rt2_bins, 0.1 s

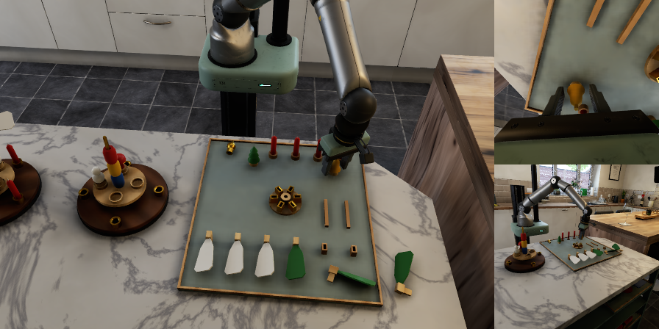R 512 318 892, -12 -7 -99, 50 -87 0, 45. Base. Camera 1302 162 1699, -69 -6 -72, -9 100 0

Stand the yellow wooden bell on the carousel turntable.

0 128 128 128 128 128 129 151 128 128 128
